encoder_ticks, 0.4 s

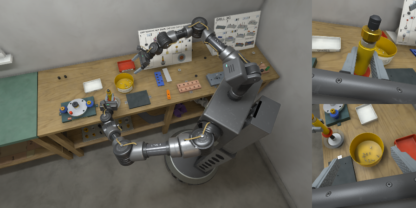R joints 98 24 -105 86 -35 -7 -72, 707 -55 230, 52 50 -69, 70 -72 0, 108. L joints 72 41 -106 69 15 22 -99, 735 205 148, 59 -78 -21, -80 -60 -1, 28. Torso joints 744. Base. Camera 147 602 1244, 23 -42 -88, -84 -55 4
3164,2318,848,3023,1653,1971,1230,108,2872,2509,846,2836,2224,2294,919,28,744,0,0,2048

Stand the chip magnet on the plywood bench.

3164,2318,848,3023,1653,1971,1229,108,2869,2510,847,2837,2227,2295,917,47,744,0,0,2048
